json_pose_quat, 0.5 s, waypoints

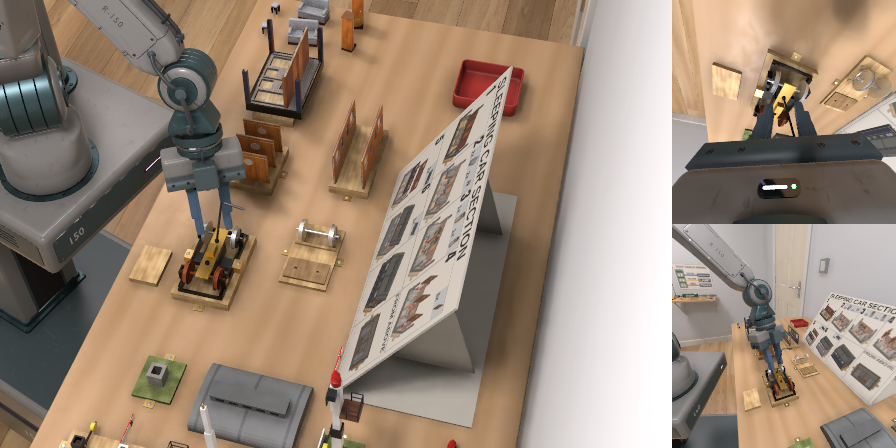R 434 -12 81, 24 -23 -94, 68 73 0, 30. Camera 1103 -671 1190, -36 52 -77, 83 55 -1
{"arm": {"position": [0.434, -0.012, 0.081], "rotation": [0.158, 0.359, 0.918, -0.063], "gripper": 0.030}}

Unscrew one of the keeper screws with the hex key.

{"arm": {"position": [0.439, -0.016, 0.094], "rotation": [0.025, 0.085, 0.996, -0.003]}}
